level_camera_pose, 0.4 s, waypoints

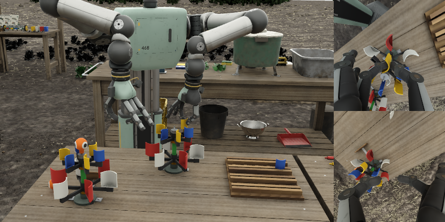R -146 416 1140, -1 100 1, 84 1 -54, 34, tips 0 -27 129, 23 102 129, 0 25 131, -23 101 131. L 83 505 1406, -12 99 11, 76 16 -63, 0, tips 0 9 144, 23 -78 145, 0 -6 146, -23 -78 145. Base. Camera 1550, 0 31 95, 100 -1 0
R463604535499600501584501446034t500500500i500500500m500500500r500500500 L521626601488599511576516437000t500500500i500500500m500500500r500500500 B500500500

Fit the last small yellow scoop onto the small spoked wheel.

R463604535499600501585501447035i500500501m500501500r500502498 L521630601489599510575515436000t500487493m500520488
